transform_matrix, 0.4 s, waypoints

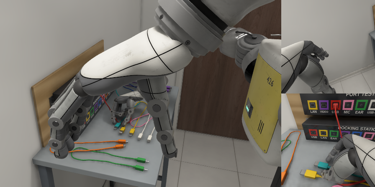R 564 -194 16, 16 55 -82, 96 -28 0, 13, tips 15 30 134, 16 71 135, 7 47 80, -11 44 71. L 463 403 396, 0 0 -100, -100 0 0, 104, tips 9 10 133, 25 -112 135, 6 -113 135, -11 -113 131. Base. Camera 423 643 585, 6 -89 -46, -100 -9 4
right matrix: 0.228 0.960 0.161 0.564 0.785 -0.279 0.552 -0.194 0.575 0.001 -0.818 0.016; gripper: 0.013; thumb: 0.015 0.030 0.134; index: 0.016 0.071 0.135; middle: 0.007 0.047 0.080; ring: -0.011 0.044 0.071
left matrix: 0.000 -1.000 -0.002 0.463 -1.000 0.000 0.001 0.403 -0.001 0.002 -1.000 0.396; gripper: 0.104; thumb: 0.009 0.010 0.133; index: 0.025 -0.112 0.135; middle: 0.006 -0.113 0.135; ring: -0.011 -0.113 0.131
base: 0.000 0.000 0.000

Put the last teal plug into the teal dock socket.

right matrix: 0.227 0.960 0.163 0.564 0.785 -0.279 0.553 -0.194 0.576 0.002 -0.817 0.016; gripper: 0.006; thumb: 0.016 0.035 0.134; index: 0.017 0.066 0.135
left matrix: 0.000 -1.000 -0.002 0.463 -1.000 0.000 0.000 0.403 0.000 0.002 -1.000 0.396
